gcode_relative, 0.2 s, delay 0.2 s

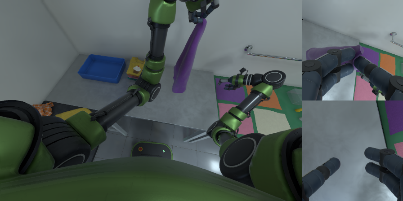R 565 -450 201, 38 11 -92, -24 -95 -21, 32, tips 0 -25 146, 12 24 146, -12 24 147. L 588 -148 582, 61 -38 -70, -4 -89 45, 0, tips 0 10 146, 12 -5 147, -12 -5 146. Base. Head 5 62. Camera 99 3 784, 46 4 -88, 9 -100 0

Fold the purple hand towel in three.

G4 P0
